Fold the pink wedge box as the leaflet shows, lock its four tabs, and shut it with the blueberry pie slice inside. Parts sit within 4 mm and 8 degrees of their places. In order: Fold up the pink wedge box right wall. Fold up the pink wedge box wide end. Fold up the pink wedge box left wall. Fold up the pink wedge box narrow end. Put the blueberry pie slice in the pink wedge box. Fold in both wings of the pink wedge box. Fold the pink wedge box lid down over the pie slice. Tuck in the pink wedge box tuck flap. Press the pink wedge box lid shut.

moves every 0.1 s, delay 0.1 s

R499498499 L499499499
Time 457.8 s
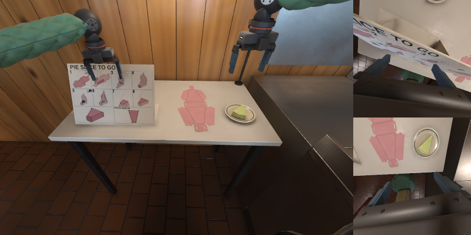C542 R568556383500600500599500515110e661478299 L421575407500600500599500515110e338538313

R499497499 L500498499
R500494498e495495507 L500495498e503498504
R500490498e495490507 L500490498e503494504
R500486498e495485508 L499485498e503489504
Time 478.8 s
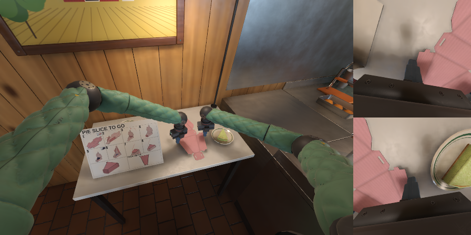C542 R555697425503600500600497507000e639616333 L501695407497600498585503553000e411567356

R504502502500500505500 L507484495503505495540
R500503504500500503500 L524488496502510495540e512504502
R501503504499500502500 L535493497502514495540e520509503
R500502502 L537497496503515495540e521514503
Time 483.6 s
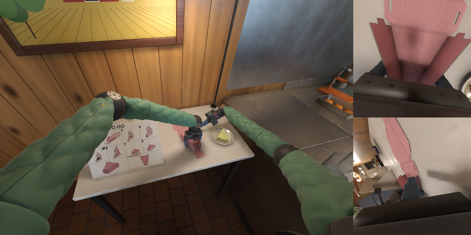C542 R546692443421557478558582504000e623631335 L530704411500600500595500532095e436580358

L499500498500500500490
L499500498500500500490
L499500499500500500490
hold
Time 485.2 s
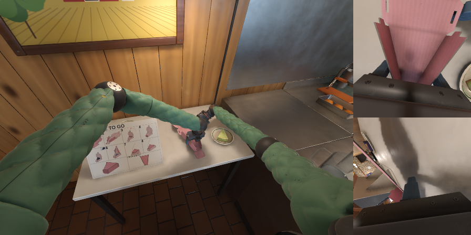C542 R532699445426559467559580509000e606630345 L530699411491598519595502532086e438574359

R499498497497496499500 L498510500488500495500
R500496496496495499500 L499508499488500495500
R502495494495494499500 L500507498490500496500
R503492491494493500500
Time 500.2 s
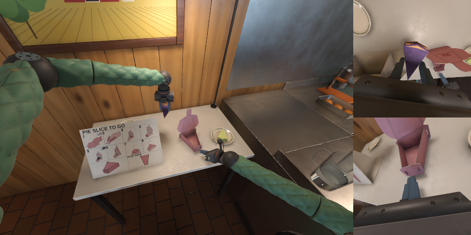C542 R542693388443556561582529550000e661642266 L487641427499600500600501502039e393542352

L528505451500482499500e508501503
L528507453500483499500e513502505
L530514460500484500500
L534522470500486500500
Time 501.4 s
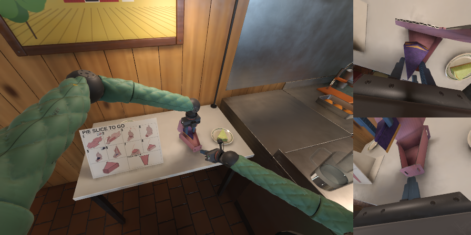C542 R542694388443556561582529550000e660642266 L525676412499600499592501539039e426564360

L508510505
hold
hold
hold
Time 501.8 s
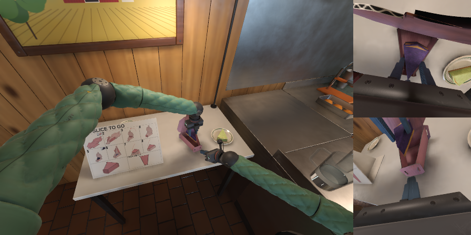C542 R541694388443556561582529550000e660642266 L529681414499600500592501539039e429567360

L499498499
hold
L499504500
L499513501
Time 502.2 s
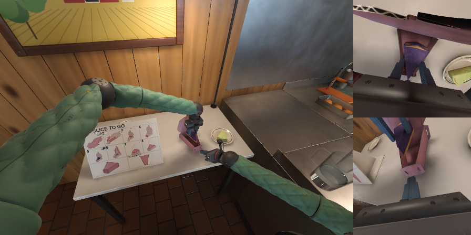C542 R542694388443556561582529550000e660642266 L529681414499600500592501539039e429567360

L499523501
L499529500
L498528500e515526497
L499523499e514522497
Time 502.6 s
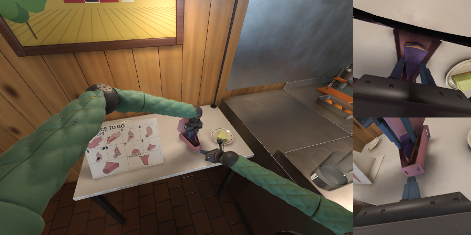C542 R541694388443556561582529550000e660642266 L528693415499600500592501539039e432576359

L500515499e511517497
L499507498e509513498
L499502498500500500513e507509498
L499499499e506507498
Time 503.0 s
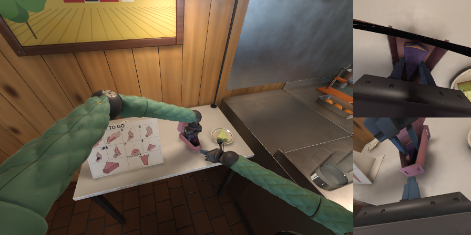C542 R541693388443556561582529550000e660642266 L528697415499600500592501539039e433578359

Le508507499
hold
hold
hold
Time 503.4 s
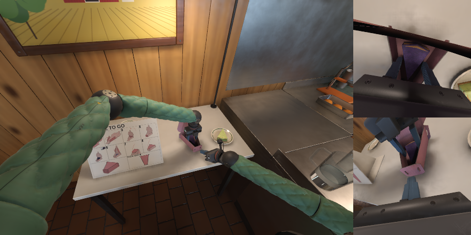C542 R541693388443556561582529550000e660642266 L529697415499600500592501539052e434578359

L499490499
L499481498
L499470499
L499462498500500499517e497482503
L499453500e496474503
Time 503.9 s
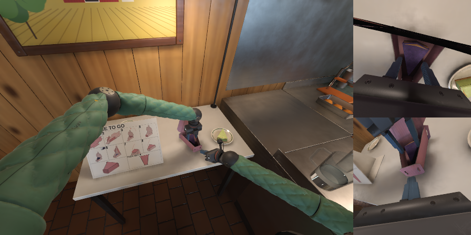C542 R541693388443556561582529550000e660642266 L529689415500600500592501539052e430571360

R499497499500500499500 L499451499500500500540
R498489499499500499500 L499454500500500500536
R497479501498500498510 L498460501499500500528
R495467507498501496506 L496460505496500499500e498488500
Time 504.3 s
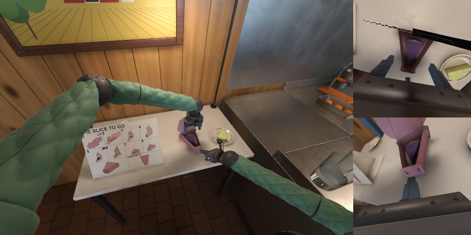C542 R541691388444557560582528550000e661641268 L528671415500600500592500539107e426561361

R491460512499502494504 L494456510492500497500e498491500
R487459520500503491500 L490459519487500494500
R485463526501504489517 L486470527484500493500
R484465531502505488500 L483484536482500493500
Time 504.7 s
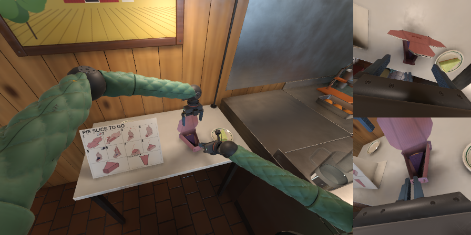C542 R538676395452563561586521547019e656643278 L526655422506599487592500539110e423559361

R484468533502506487506 L483497539482500493478
R484473535502505489500 L488514527486500494500e541537499
R482476538502504491500 L493524513491500496464
R481484540501503493500 L498526501496500498500
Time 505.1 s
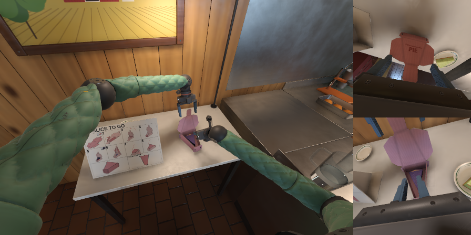C542 R532665409467568566591505541025e643648294 L520656435515592465592500539080e434571359

R481492539500502496500 L499521495499500499500
R484497532 L499511495
R488499523500500499500
R494499511
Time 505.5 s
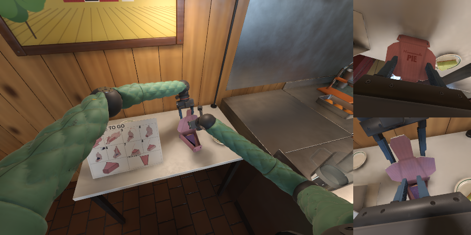C542 R525662424472569566592500539025e632650306 L520664434516591462592500539074e435576359

hold
hold
hold
R498502501 L500498493498500499500
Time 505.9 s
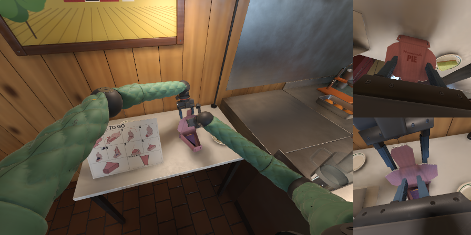C542 R524662426472569566592500539025e631650307 L521663434516591463592500539074e435576359

R496505503 L502499488496500498500
R496504502 L502499488495500498500
R498500500 L502499490496500498500
L503498491496500499500
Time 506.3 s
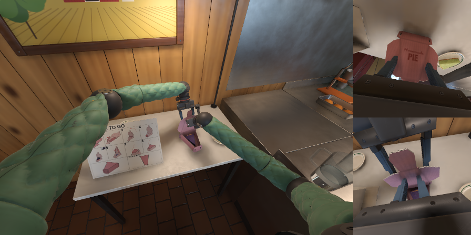C542 R523664427472569566592500539025e631650307 L521664431518589458592500539074e434578358

L504499489496500499500
L505499487496500498500
L505500486496500498500e515509499
R497498503 L505501485495501498500
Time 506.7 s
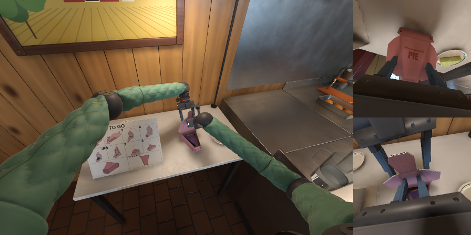C542 R524664426472570566592500539025e631650307 L522663429520587454592500540075e434579358

L506501485495501498500
L506501486
R498497502 L504500489
R500492496
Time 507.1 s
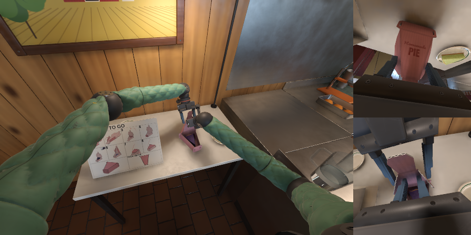C542 R524664427472570566592500539025e631650307 L524663426521584451592500540074e434579358

R503486489500500500475 L501499495499501499494
R508475478 L500499496
R512468469e521487494 L500499497500500500490
R513466468
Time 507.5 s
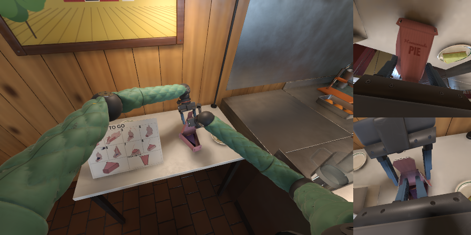C542 R526657421472570566592500539000e637647304 L524664424521584450592500539067e434580358

R510471473 L499499498500500500490
R505482482 L498499499500500500490
R502489490 L498498499500500500493
R500495496
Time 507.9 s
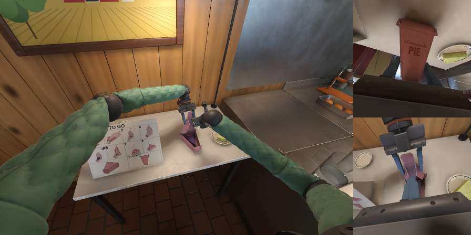C542 R530648412472570566592500539000e642644303 L524664425521584450592500539060e434580358

hold
hold
hold
hold
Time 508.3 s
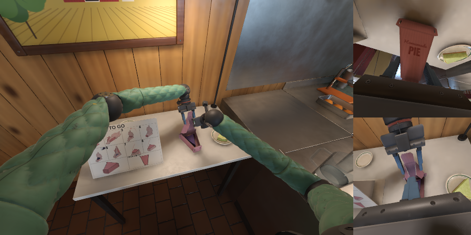C542 R530647411472570566592500539000e642644303 L524664424521584450592500539060e434580358

hold
hold
L499498498
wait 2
R504494483502500501500 L501499493501500500508
R510490469504500502500 L503501487503500501500
R513491462506500502500 L506503480506500503500
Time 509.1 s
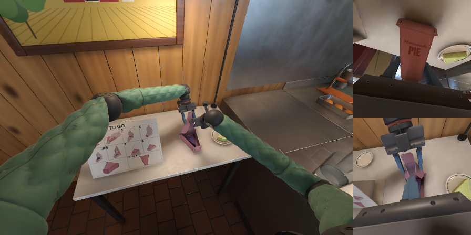C542 R531646407472569567592500539000e646643297 L525664423521584450592500539060e432580357

R512496466507500503500 L508507474508500504500
R510502472507500503500 L510513471510500504500e497496501
R507508480506500502500 L510518472510500504500
R503515491505500502500 L509521475507500503500
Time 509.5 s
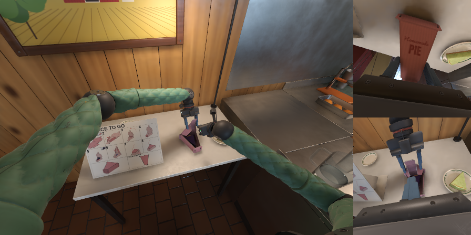C542 R536646396469561573592500539000e654642285 L529668414517591462592500539060e425576359

R499523500 L508522478
R497537503e494510490 L505517485
R498548500499500499500 L502511491
R501550493497500498500 L501507493
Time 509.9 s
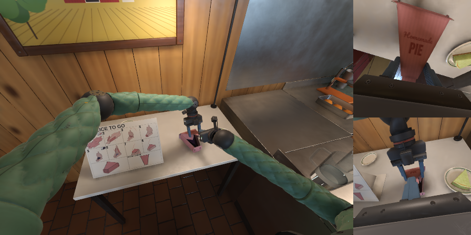C542 R536658396468558575592500539000e653646278 L532676406515593465592500539061e425579358

R503544490496500498500 L501505494
R500537497496500498500 L500502495
R495534506496500498500 L500502496
R493523512497500499500 L500502497
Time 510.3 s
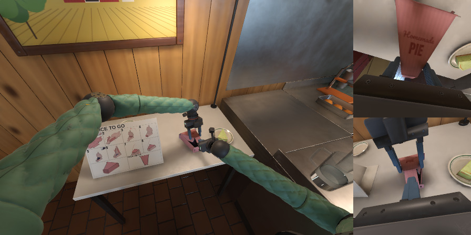C542 R536678395470563571592500539000e650650276 L532679405515593466592500539060e425581358

R494516512497500499500 L500503498
R495512509 L500504497
R497509505 L500507496
R500510497 L501510494e511509499
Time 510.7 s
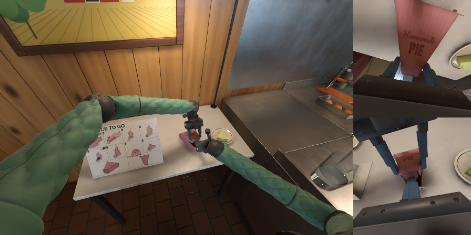C542 R535684399470566569592500539000e646653278 L533681404515593465592500539060e426582357

R503509490 L501512494
R505503486501500500500 L501508495
R504492487502500501500e507495495 L500504497
R501477494504500502500e506494501
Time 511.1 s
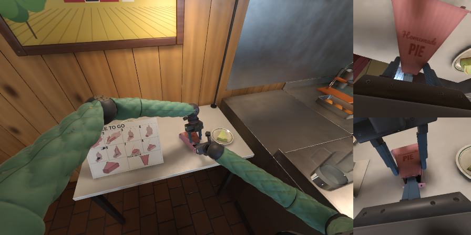C542 R536687395470565570592500539000e648652274 L534685402515593466592500539060e427584357

R497467504506500502500e502497507
R492478514507500502500e492505509
R490496520507500502500e484511508 L498499499500500500524
R492509515505500502500e485511503
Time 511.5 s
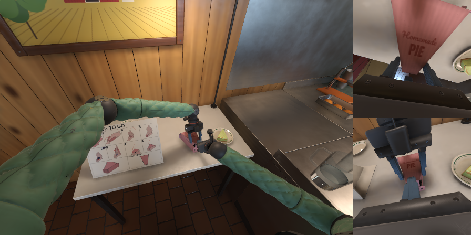C542 R534678400468557576592500539000e646653275 L533685403515593466592500539060e427584357

R497511505503500502500 L499498499500500500528
R500511498 L499495499
R500512497 L499491501
R500512497 L497486504
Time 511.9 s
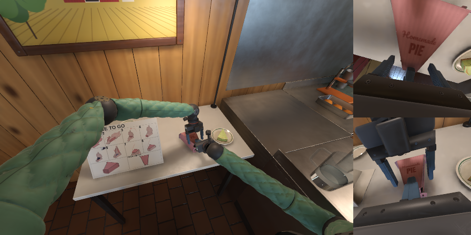C542 R534683401467555577592501539000e644656272 L533685402515593465592500539088e427583357

R500512497 L496483506
R500508498 L496487505
hold
hold
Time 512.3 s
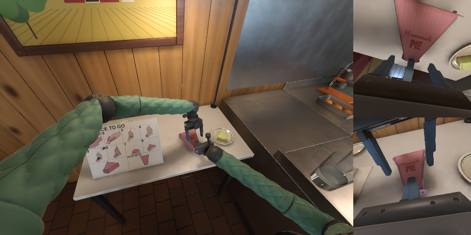C542 R534688401467555577592500539000e644657271 L532680405515593465592500539088e426581358

hold
hold
hold
R500489497501500500510 L498492501
R501478496501500500533 L496486503500500500503
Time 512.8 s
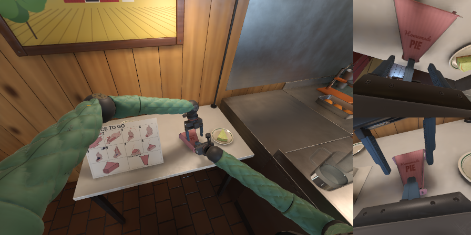C542 R534686401467554577592500539000e644657271 L532680405515593465592500539088e426581358

R505469496 L494477506e503490502
R508466497500500500540 L491473506500500500505
R511468498500500500525 L488467506
R512472498500500500529 L485466505500500500506
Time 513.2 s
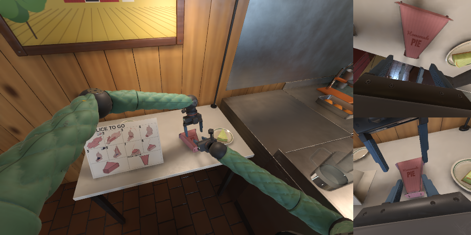C542 R538674400467554577592500539057e649651273 L529669408515593465592500539096e422575358

R513476499e516482511 L484468504
R512477500500500499512 L484471502500500500503e493486501
R510481500 L487478500
R507486500500500500500 L491484500
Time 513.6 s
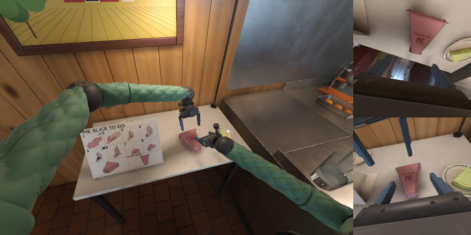C542 R543664400468555577592500539090e656644275 L523657410515593466592500539105e416567358

R503492499 L495492499
hold
hold
hold
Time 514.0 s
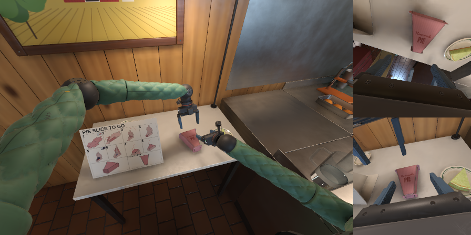C542 R544663400467555577592500539090e657643275 L522656410515593465592500539105e415566358

hold
L499498498
hold
hold
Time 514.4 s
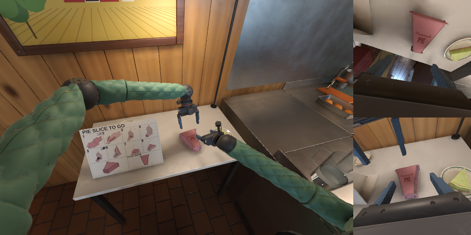C542 R544663400467555577592500539090e657643275 L522656410515593465592500539105e415566358

hold
hold
hold
hold
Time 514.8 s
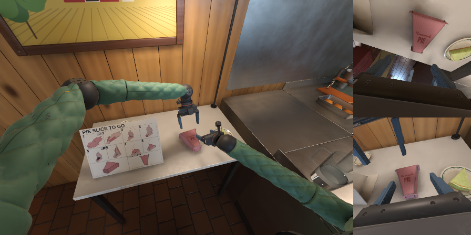C542 R544663400467555577592500539090e657643275 L522656410515593465592500539105e415566358

done
